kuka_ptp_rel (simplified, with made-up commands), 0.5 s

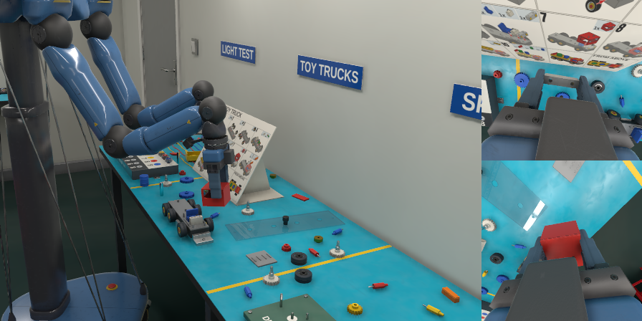R joints 19 28 90 0 -113 -4, 571 -385 170, 9 -4 -100, -26 -97 2, 57. L joints -26 21 99 -13 -113 43, 533 49 157, 19 14 -97, 40 -92 -6, 57. Torso joints 671. Base. Camera 640 -1652 668, -1 95 -31, 100 1 1

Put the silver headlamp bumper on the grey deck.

R: PTP_REL {A1 -0.39, A2 -0.17, A3 0.63, A4 -0.24, A5 -0.35, A6 0.27}
R: GRIP(46.9)
L: PTP_REL {A1 0.39, A2 -0.31, A3 0.53, A4 0.23, A5 -0.04, A6 -0.29}
L: GRIP(47.1)
SET_base({forward 17.3, left -118.7, turn_left 9.46})
